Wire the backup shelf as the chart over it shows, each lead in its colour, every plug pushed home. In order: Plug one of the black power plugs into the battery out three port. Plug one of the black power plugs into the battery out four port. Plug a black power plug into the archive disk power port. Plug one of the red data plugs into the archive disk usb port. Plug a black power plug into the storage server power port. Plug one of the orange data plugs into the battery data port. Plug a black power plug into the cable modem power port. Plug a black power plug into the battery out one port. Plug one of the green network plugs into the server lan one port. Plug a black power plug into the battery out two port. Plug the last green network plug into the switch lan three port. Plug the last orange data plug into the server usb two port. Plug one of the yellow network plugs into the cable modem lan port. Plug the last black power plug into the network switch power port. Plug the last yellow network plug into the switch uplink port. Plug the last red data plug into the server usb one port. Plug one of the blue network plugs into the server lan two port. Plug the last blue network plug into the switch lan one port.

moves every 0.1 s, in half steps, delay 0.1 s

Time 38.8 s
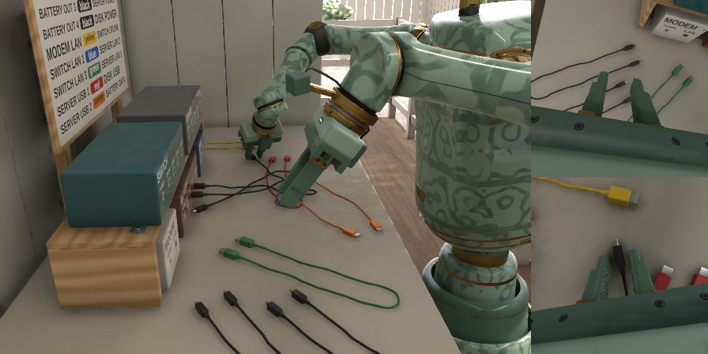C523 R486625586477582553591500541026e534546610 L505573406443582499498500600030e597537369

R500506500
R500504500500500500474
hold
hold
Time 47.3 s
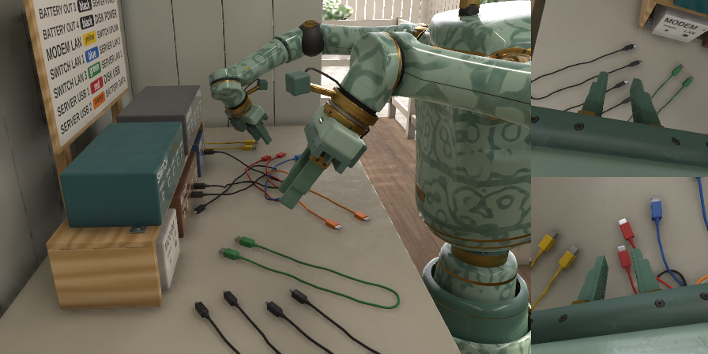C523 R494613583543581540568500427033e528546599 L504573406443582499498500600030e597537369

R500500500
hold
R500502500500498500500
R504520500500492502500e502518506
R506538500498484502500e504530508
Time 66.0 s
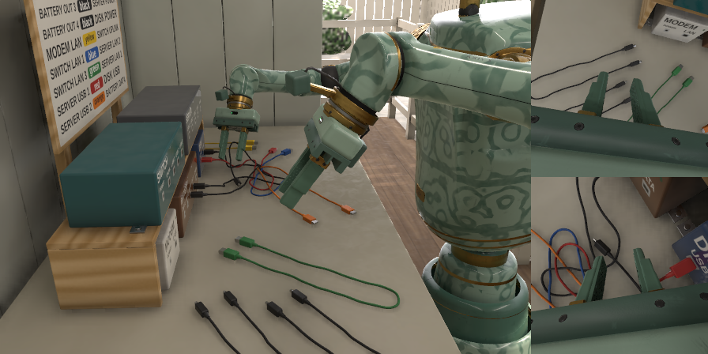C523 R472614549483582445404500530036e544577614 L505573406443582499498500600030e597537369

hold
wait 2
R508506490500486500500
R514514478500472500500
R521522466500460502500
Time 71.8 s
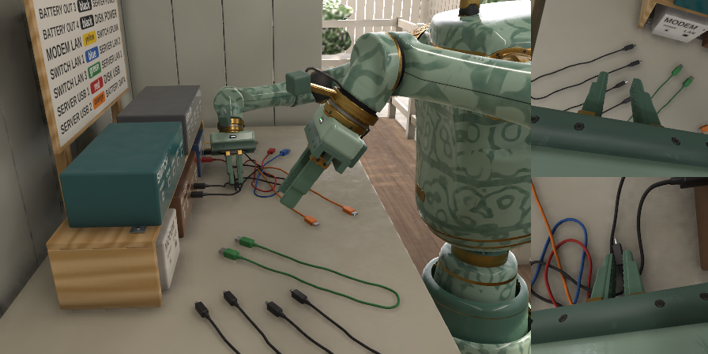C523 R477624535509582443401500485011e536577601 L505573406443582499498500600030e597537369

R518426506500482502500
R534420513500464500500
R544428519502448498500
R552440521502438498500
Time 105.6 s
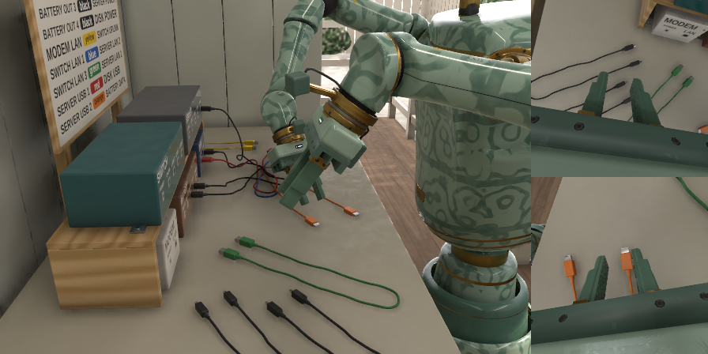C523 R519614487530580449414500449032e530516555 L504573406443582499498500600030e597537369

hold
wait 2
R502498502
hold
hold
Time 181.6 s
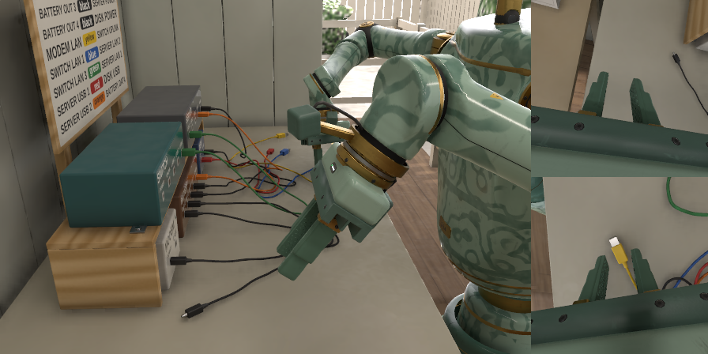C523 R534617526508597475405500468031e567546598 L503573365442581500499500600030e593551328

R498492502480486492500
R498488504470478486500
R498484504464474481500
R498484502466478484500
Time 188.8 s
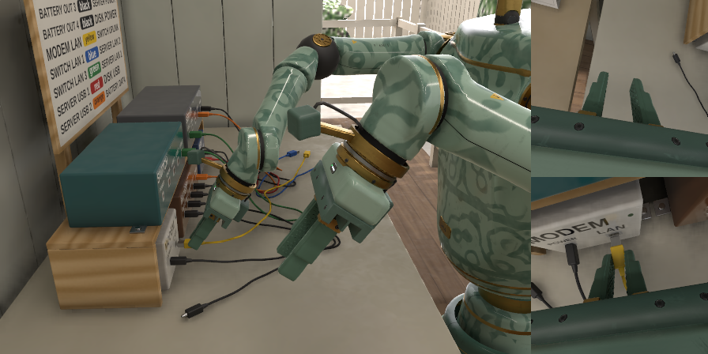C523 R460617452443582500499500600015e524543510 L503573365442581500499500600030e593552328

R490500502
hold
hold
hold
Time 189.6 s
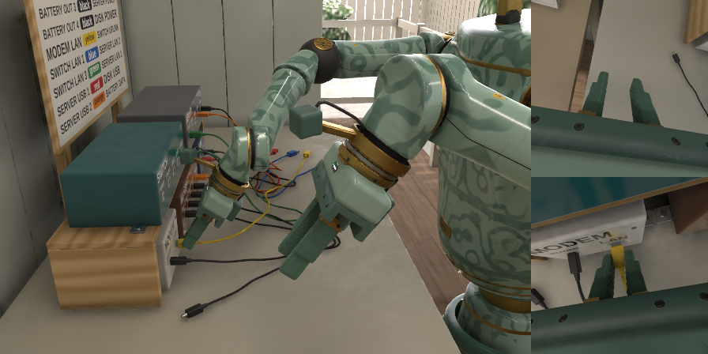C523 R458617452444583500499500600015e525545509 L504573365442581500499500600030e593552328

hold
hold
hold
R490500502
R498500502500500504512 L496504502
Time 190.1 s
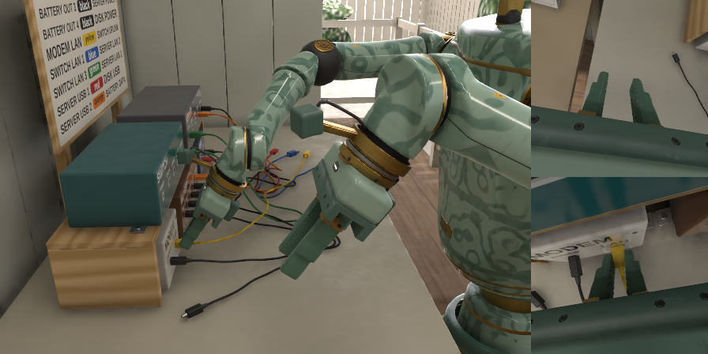C523 R457617452444583500499500600015e525545509 L504573365442581500499500600030e593552328

R500500502 L488514514500494500500
R504498500 L476524532500486500500
R520482500 L461536549500478498500
R540462501 L453544563500474498500
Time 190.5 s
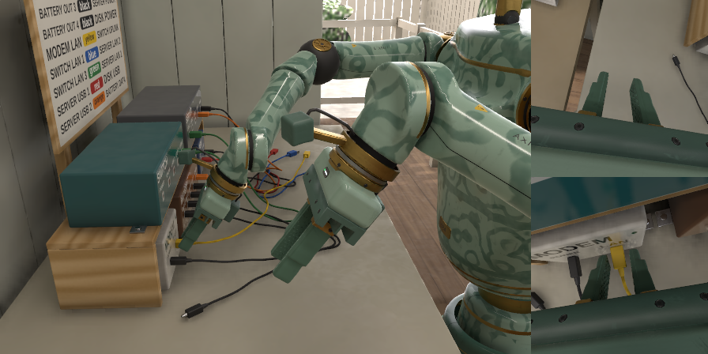C523 R458616452443582500499500600027e524543510 L500577369442581496492499600030e581563332

R570452501e504434524 L449546571498472500500
R590452507e508424526 L449546571498470500500
R590452529500498502500e509422540 L451548571498470500500
R577456557 L451550571500470500500
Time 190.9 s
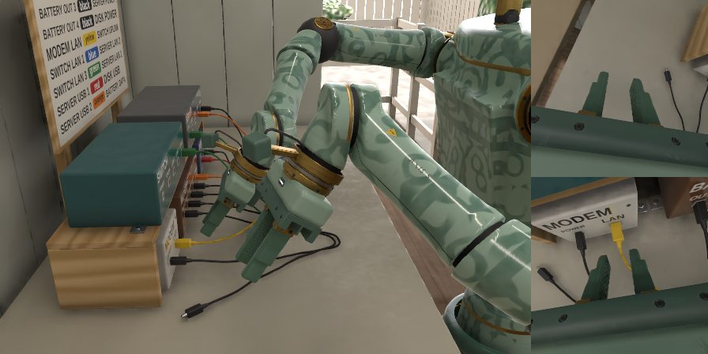C523 R475606454441581499498500600027e525528517 L487588385445582482470500595030e560574346

R553462585 L449550571500470500500
R533466600 L451550569500470500497
R522468608 L451552569500472500500
R520470610 L451552569500472500500
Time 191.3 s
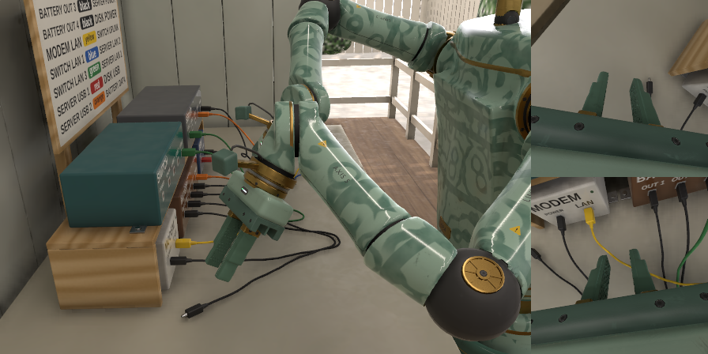C523 R482599470441581498498501600027e528518536 L478597398450582472452500588027e545579363

R520470610 L453552567500472500500
R520470610e543478603 L459554559500474500500
R520468608e553478603 L475552538500484500500
R520468606500500500503e559494605 L492546516
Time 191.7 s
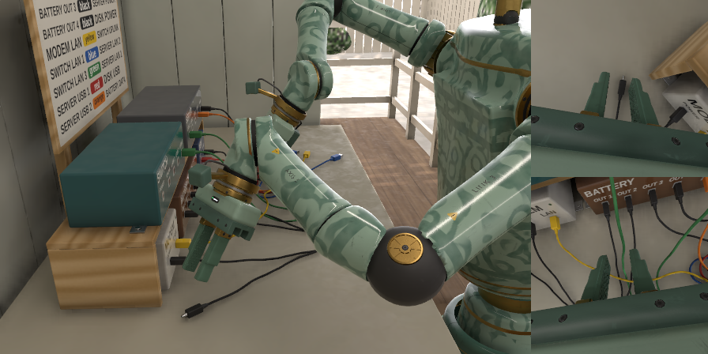C523 R487592496442581498498501600027e537514558 L467608413457582463436501577027e537582379

R520468606e564520615 L500530502502498502500e508520506
R520470610502502500500e572530613 L502512500
R520470610e580542607
R520468608502502502500e589548599 L502498498500500500500
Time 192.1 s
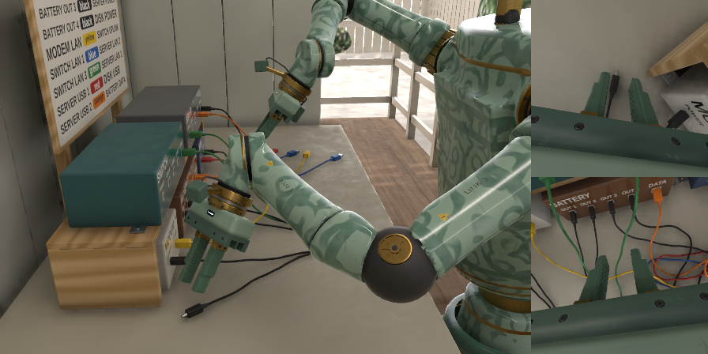C523 R491586519442581498498501600030e553519582 L467612413456582463435500576027e538584380

R518468610
R518468610
R520470608
R520470608502500500500
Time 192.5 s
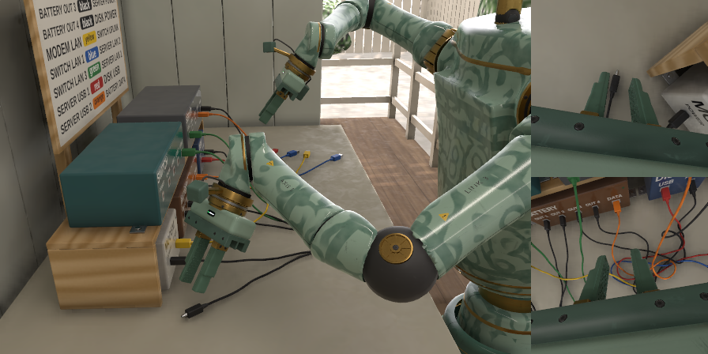C523 R496580541441581498498501600030e573530598 L467612413456582463435500576027e539584380

R518468610
R518470606502502500500
R517476586
R513484560
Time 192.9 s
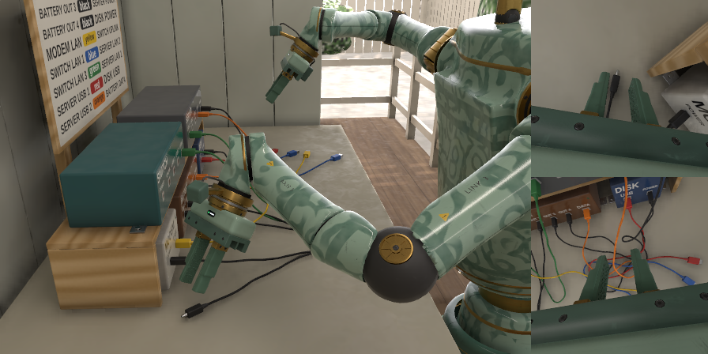C523 R499575560441581498498501600030e590542604 L467612413456582463435500576027e539584380

R506490534
hold
hold
hold
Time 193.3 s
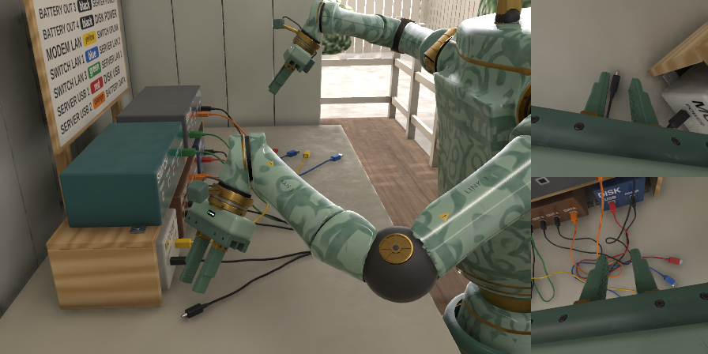C523 R500573566442581498498501600030e592544605 L467612413457582463435500576027e539584380

hold
L504520500500504500500
L506538500500506500500
L506544500
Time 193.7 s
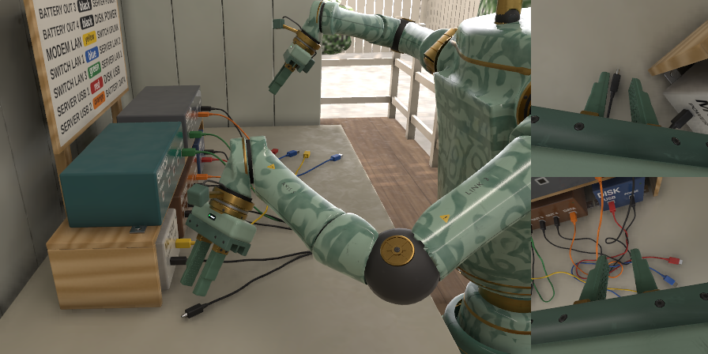C523 R500573566442581499499501600030e592544605 L468616413456582464437500577027e540586379

L504538500500502500500
L502528500
L502518500
L502510500
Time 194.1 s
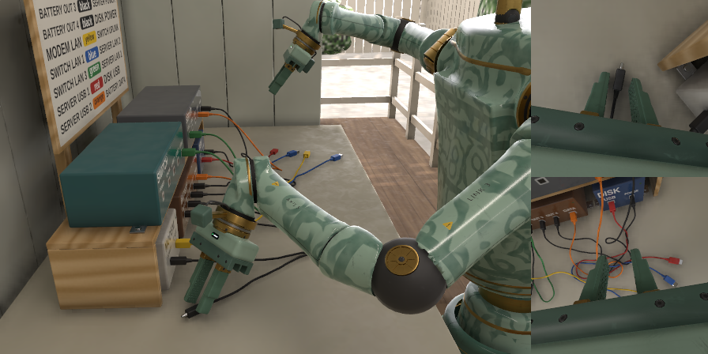C523 R500573566442581499499501600030e592544605 L468623413456582464437500578027e541588379

L502508500
hold
hold
hold
L500504500500500500473
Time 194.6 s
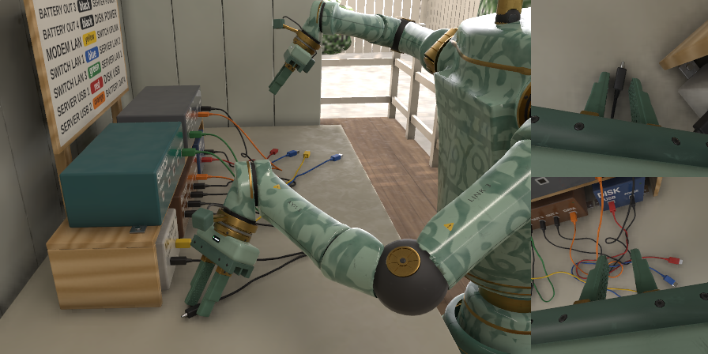C523 R500573566442581499499501600030e592544605 L468623413455582464437500578027e542588379

hold
hold
hold
hold
hold
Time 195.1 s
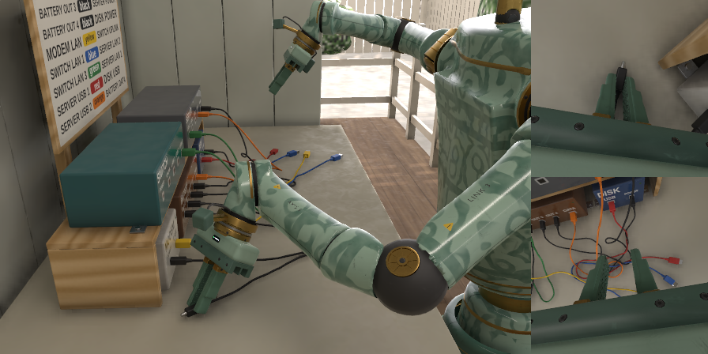C523 R500573566442581499499501600030e592544605 L468623413455582465437499578011e542588379

L502478498
L502450502500502498500
L502420516500512500500
L508408532500522500500e480468498
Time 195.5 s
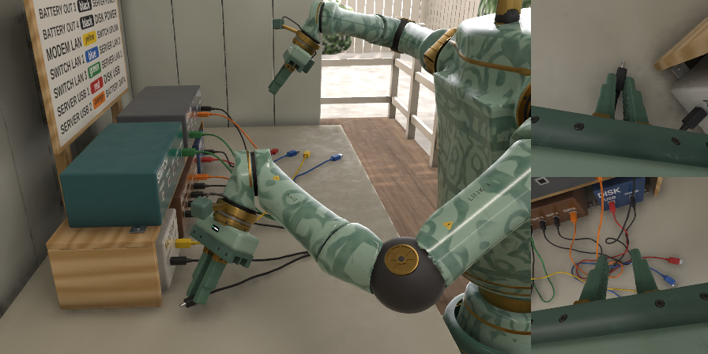C523 R500573566442581499499501600030e592544605 L469614415454582466440500580011e540586379

L511408548500536500500
L515412562500546498500
L517414568500552498500
L517416570500552500500
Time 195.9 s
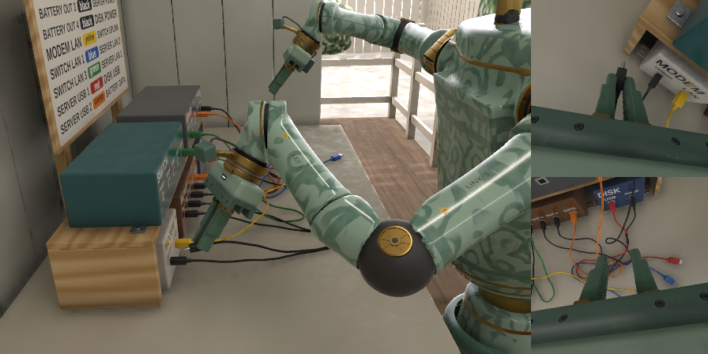C523 R500573566442581499499501600030e592544605 L472596426446582481467500595011e536579379

L511424568500550500500
L501436560500546500500
L483468538500530500500
L470498516
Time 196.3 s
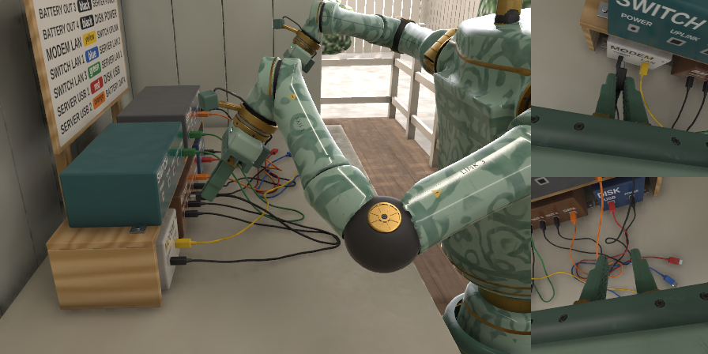C523 R500573566442581499499501600030e592544605 L471584439443582498499501600011e533574383

L476508502
hold
hold
L502500498500500500500
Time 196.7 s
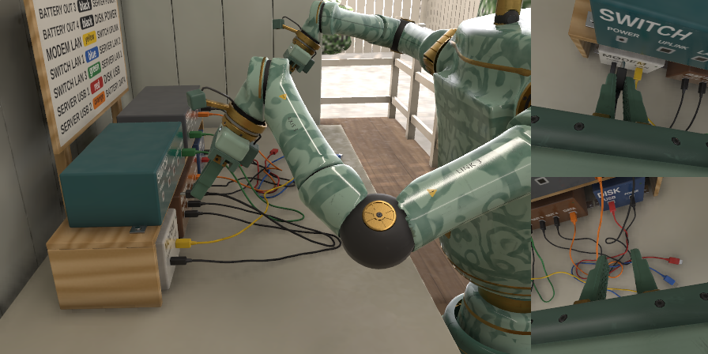C523 R500573566442581499499501600030e592544605 L469584439443582498499501600011e532575384

hold
L498500498
L488498494
L478498490
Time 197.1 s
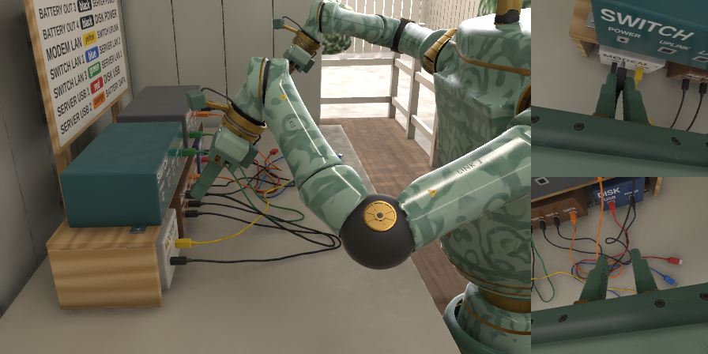C523 R500573566442581499499501600030e592544605 L468585438443582498499501600011e532575384

L476500490
L480500494
L482498498
L484498498
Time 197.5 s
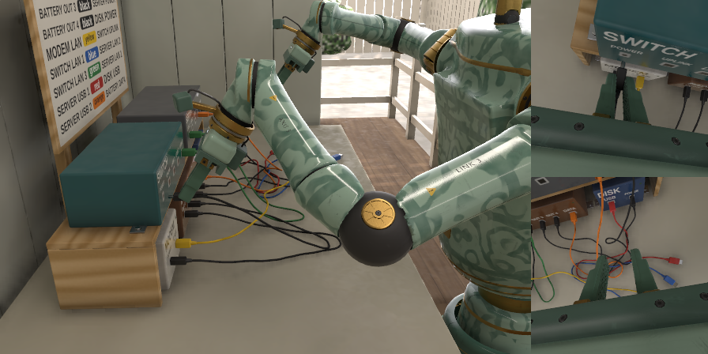C523 R500573566442581499499501600030e592544605 L462585437443582498499501600011e532574385

L486498500
L486498500
L488500500
hold
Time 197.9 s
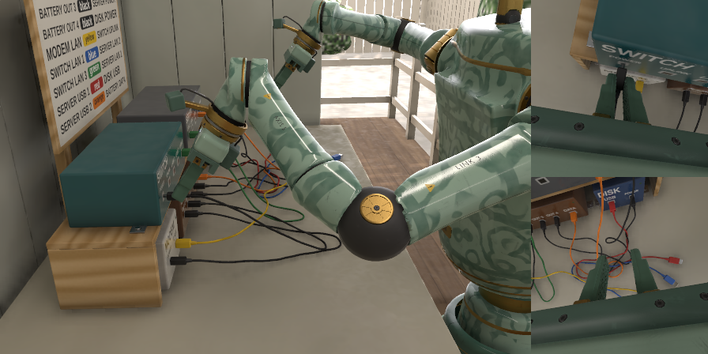C523 R501573566442581499499501600030e592544605 L461584437444583498499501600011e531573387

hold
L488500498
L480500498
L478500498
L482500498
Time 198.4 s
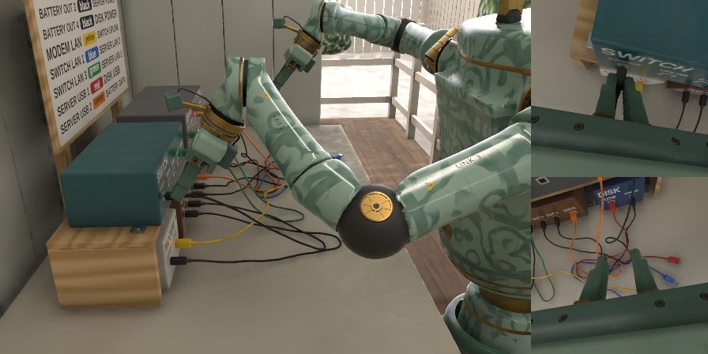C523 R501573566441581499499501600030e592544605 L459584437444583499499501600011e531573387

L484500498
hold
hold
R478472512510498512500 L492500498
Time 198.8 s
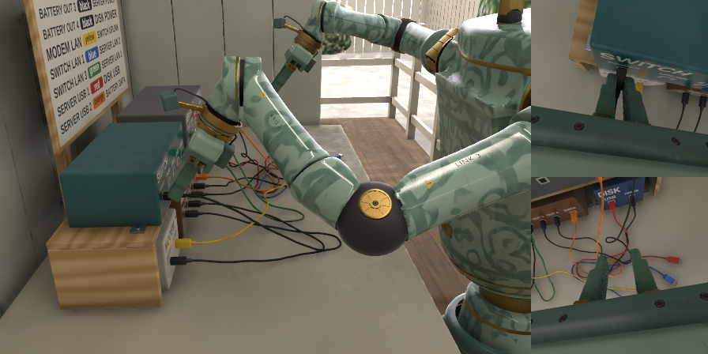C523 R501573566441581499499501600030e592544605 L459584437445583498499501600011e531572388

R458440523522496524500 L500500498500500504512
R442408533531494536500
R438386535539492545500 L504496500
R438372533547490551500 L520480500
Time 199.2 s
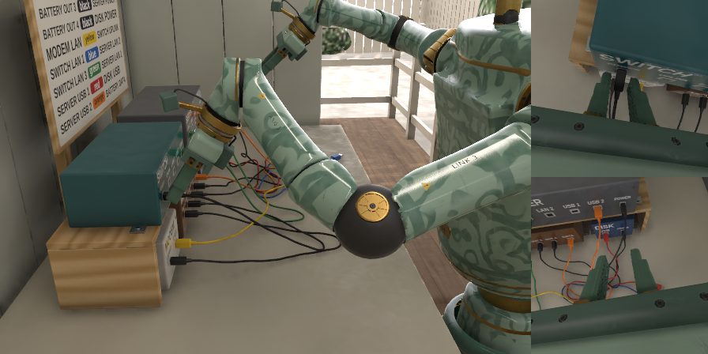C523 R489555573424564511497479598030e589541604 L459584437444583498499501600023e531573387

R442364527551488553500 L540466499502500502500
R450358517557488553500 L564464491502500504500
R458354507563486555500 L582468477502500504500
R470356494569486555500e492484496 L577478445e527498430
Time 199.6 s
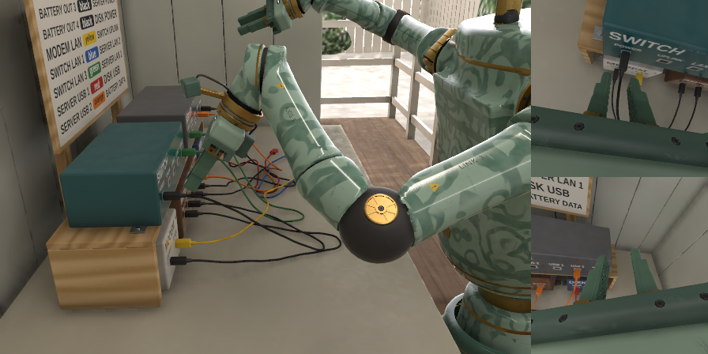C523 R478527577406525521502441581030e586538603 L472578434441581500499500600023e533572379

R480360482575486553500 L559486417500500500503e539500419
R490366466583486551500 L547492403e549500411
R501378452587488549500 L545492399e557498413
R511396440589492547500 L545494399
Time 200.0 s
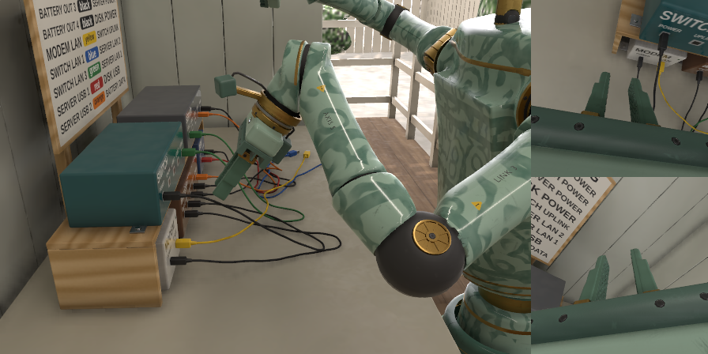C523 R475499571403480512523410537030e585534603 L483575415441580500499500600026e543572362

R517416430591494543500 L543494397
R521442424591498539500 L543494397
R521462422589500537500 L543494397500498500503e583496429
R521484420590502535500 L543492399e589496435
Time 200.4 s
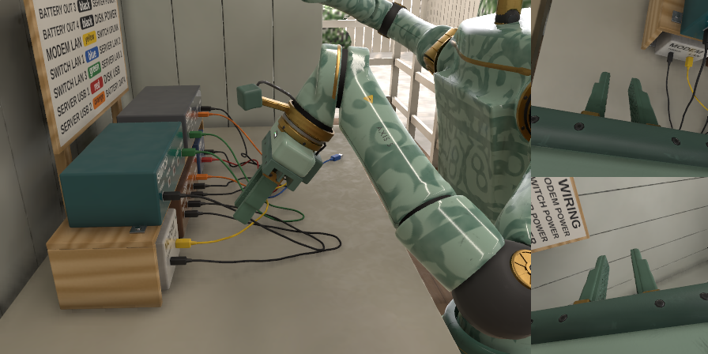C523 R478485556412454487548415478030e583534602 L491574394441580500499499600029e559571345

R517506418592502531500 L545494399e595488441
R511540412596498521500 L545492399e601480445
R505576408594494509500 L543494403e601474453
R501610414580482489500 L533494422
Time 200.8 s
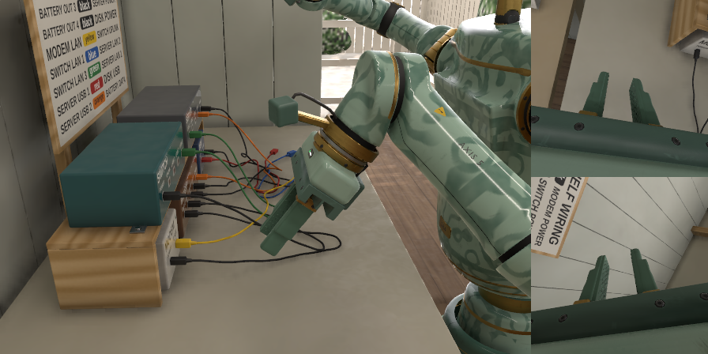C523 R480492538419461456559455433030e582533602 L500573373441581500498499600029e580568334

R501632424562474471500 L523494444
R513640438551470461500 L512496470
R527642448547468457500e502474494
R537642465553468461500e496494498
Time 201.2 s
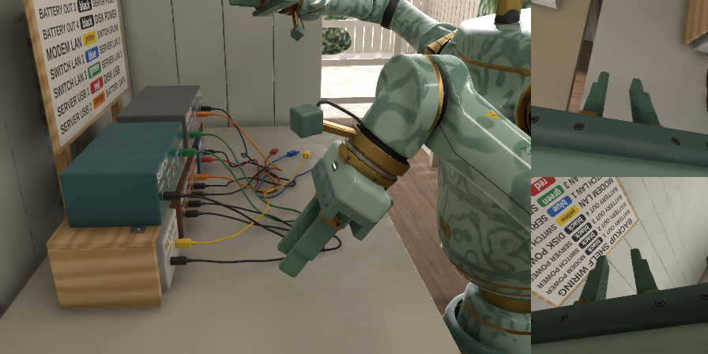C523 R483520523428502431565468431030e583527600 L503573366441581500498499600029e588565331

R540648481560472467500e486508498
R542640501564474477500e490516502
R538634521568474485500e488520502
R535626539570476487500e488520502
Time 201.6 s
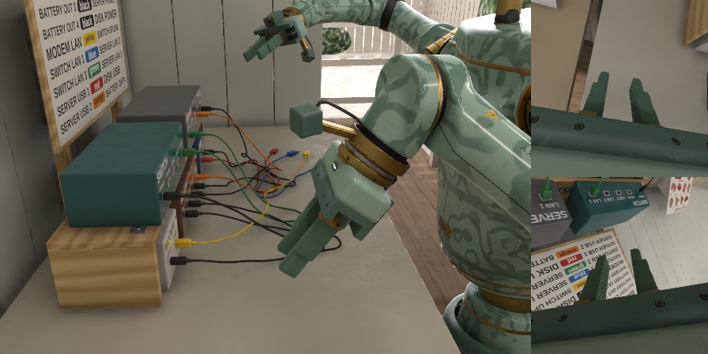C523 R492554524448551432575490435030e581530601 L503573366441581499498499600029e588565331

R535622553570478487500e486520500
R535614565568480485500e488522502
R535606575564482483500
R533592578560484481500
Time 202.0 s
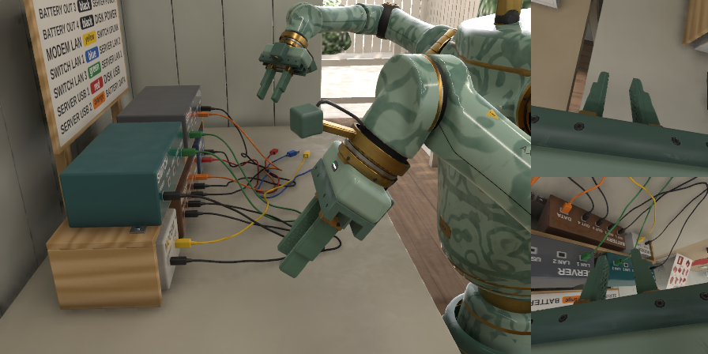C523 R498575535462580454583508445030e579534601 L503573366441581499498499600029e588565331

R533578576556486483500
R531564574552488483500e492504500
R531556576550490481500e488512500
R531550576546492481500e488510498
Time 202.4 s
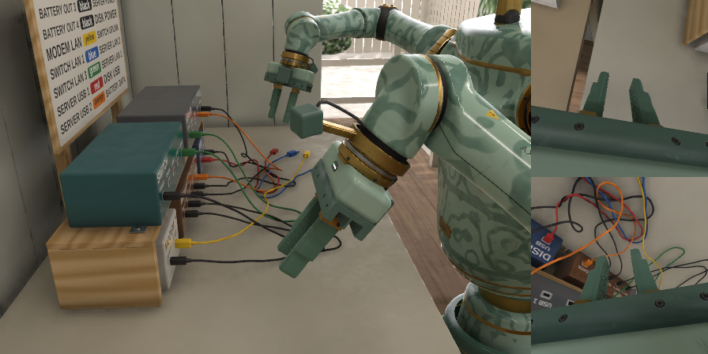C523 R505590552477596485589515457030e578536601 L503573366441581499498499600029e588565331

R531544574544492481500e490504498
R531538574544492481500e488504498
R531534574544494479500
R529528568540494481500
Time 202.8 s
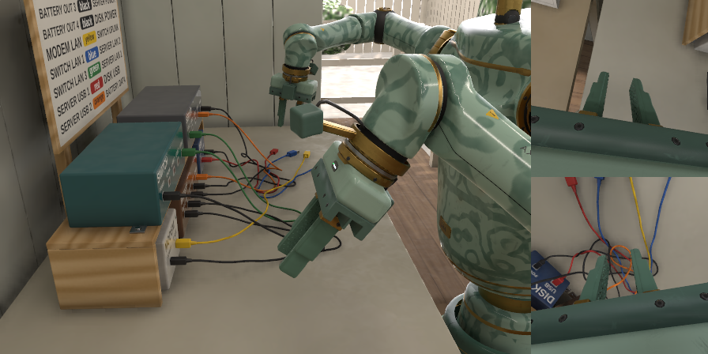C523 R512598568491598515593513467030e576537601 L503573366441581499498499600029e588565331

R527522560536496483500
R529522558534498480500e484502496
R531524558536498479500e482504494
R533530556536498477500
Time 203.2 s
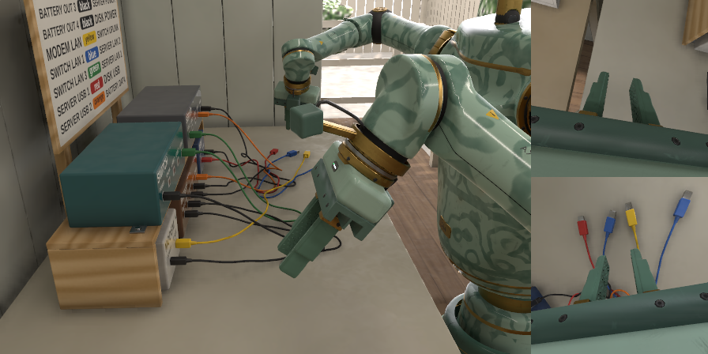C523 R518604581505592540596507472030e573537600 L503573366441581499498499600029e588565331

R533536550532498476500
R526546532522500482500
R514550516512500490500
R506534506
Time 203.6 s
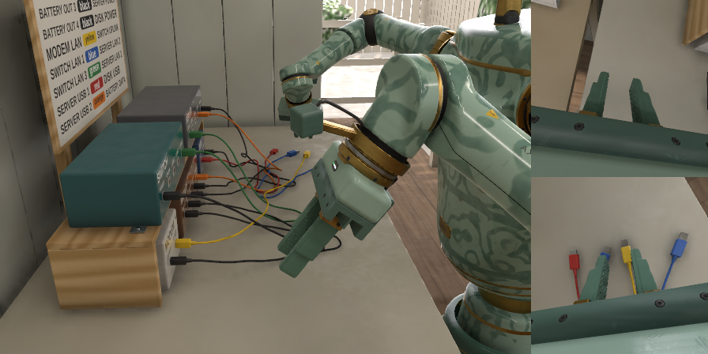C523 R524614588516582555596499473030e568538598 L503573366441581499498499600029e588565331

hold
hold
hold
hold
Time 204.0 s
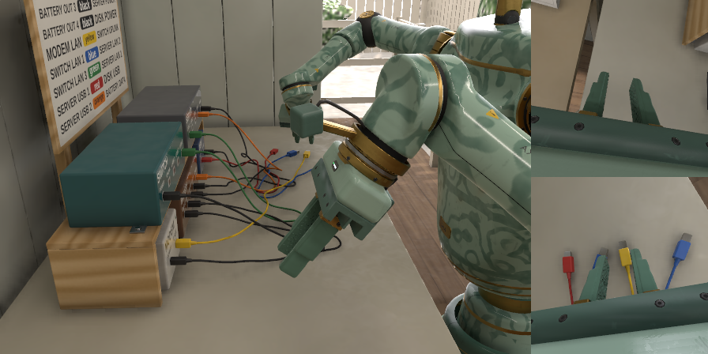C523 R524614588516582555596500473030e568539598 L503573366441581499498499600029e588565331

hold
R504518502
R508538504
R508546504
R504540500
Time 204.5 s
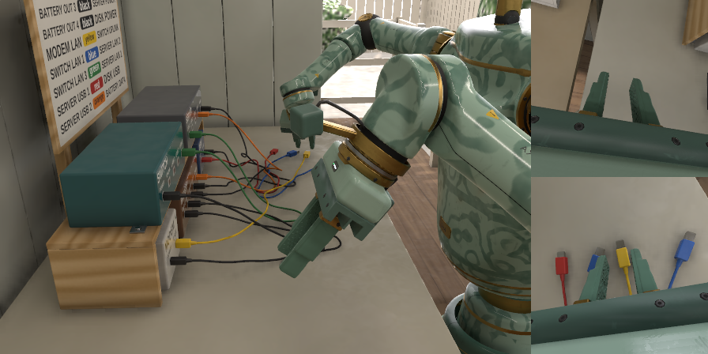C523 R525622589516582555596499473030e567541597 L503573366441581499498499600029e588565331

R502526500
R502516500
R500512500500500502500
R500510498
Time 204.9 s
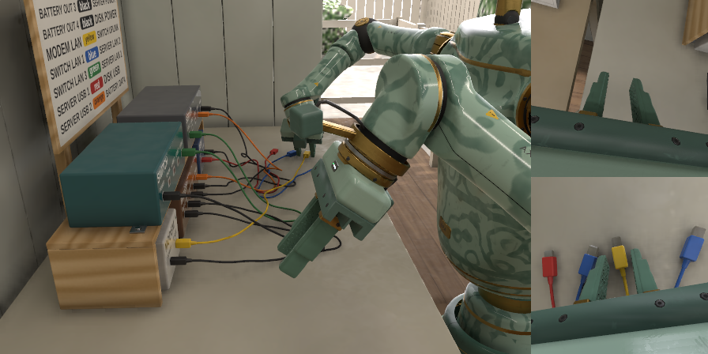C523 R525625589516582555596500473030e566543597 L503573366441581499498499600029e588565331

hold
R500506500500500500470
hold
hold
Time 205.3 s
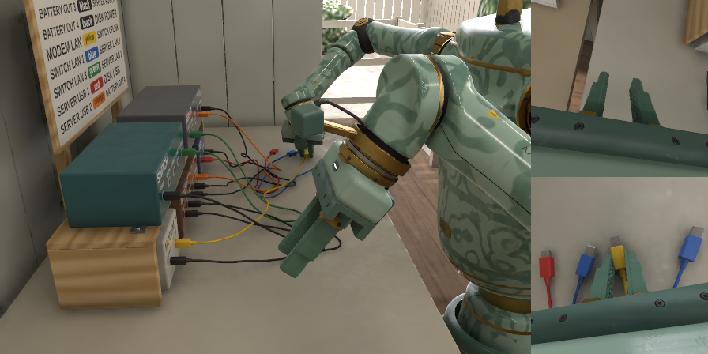C523 R526625589516581556596500473015e565543597 L504573366441581499498499600029e588565331

hold
hold
hold
R498476500
R498444498498498502500
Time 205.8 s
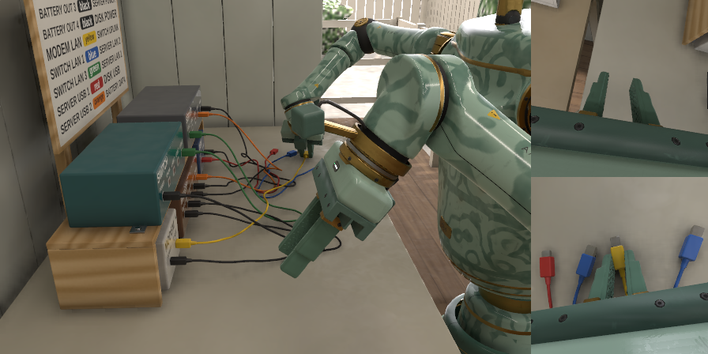C523 R525624589516582556596500473015e566542597 L503573366441581499498499600029e588565331

R498416482500492500500
R493406464502486500500
R483406448502478500500
R477412438502474498500
